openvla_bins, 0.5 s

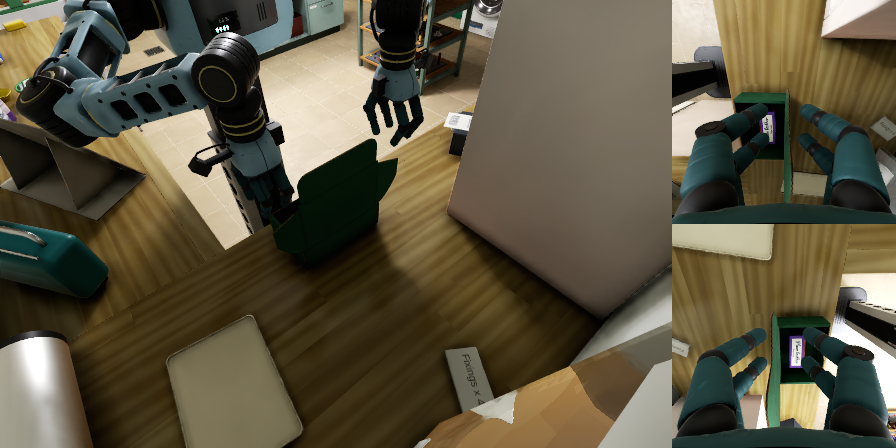R -119 -46 586, 6 64 77, -61 -58 54, 37, tips 19 -26 131, 19 28 132, -19 28 132, -19 -28 131. L 112 -187 682, 6 65 76, 63 57 -53, 33, tips 18 24 131, 19 -25 131, -19 -25 131, -19 25 131. Base. Camera 656, -6 -65 -76

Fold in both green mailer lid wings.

129 128 126 128 127 127 77 128 129 128 128 128 128 128 128 128 128 128 128 128 128 128 128 128 128 75 128 128 128 128 128 128 128 128 128 128 128 128 128 128 128
